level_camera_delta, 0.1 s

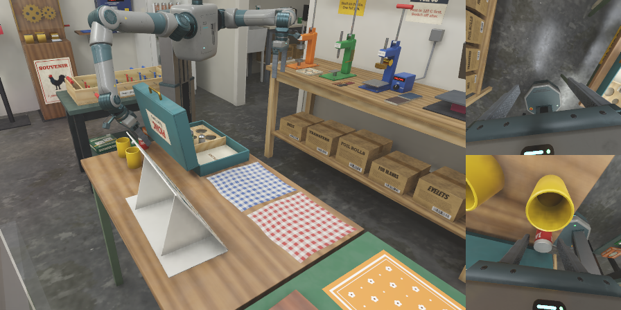R -414 683 1369, 35 87 35, -71 0 71, 74. L 251 434 1699, 0 100 0, -43 0 -90, 128. Base. Camera 1526, 1 48 88, 100 -2 0

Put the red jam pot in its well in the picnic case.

R500500500500500500460 L500500500500500500500 B500500500
